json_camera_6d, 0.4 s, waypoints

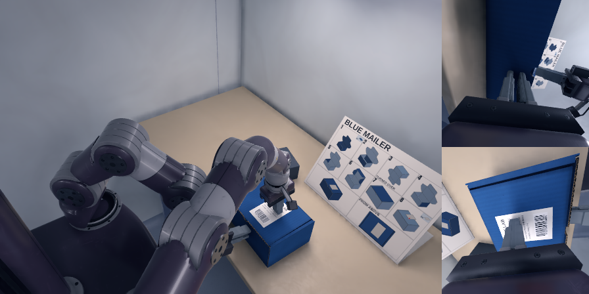R 181 196 1018, 14 70 70, -85 45 -28, 0. L 75 270 1013, 81 -11 57, 25 -83 -51, 12. Base. Camera 951, -3 -75 -66
{"right": {"position": [0.181, 0.196, 1.018], "rotation": [0.509, 0.553, -0.660, -0.849, 0.448, -0.281], "gripper": 0.000}, "left": {"position": [0.075, 0.270, 1.013], "rotation": [-0.526, -0.553, 0.646, 0.246, -0.826, -0.507], "gripper": 0.012}, "base": [0.000, 0.000, 0.000]}

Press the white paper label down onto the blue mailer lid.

{"right": {"position": [0.207, 0.200, 1.024], "rotation": [0.509, 0.552, -0.660, -0.849, 0.451, -0.277], "gripper": 0.000}, "left": {"position": [0.075, 0.270, 1.013], "rotation": [-0.525, -0.553, 0.646, 0.246, -0.826, -0.507], "gripper": 0.012}, "base": [0.000, 0.000, 0.000]}
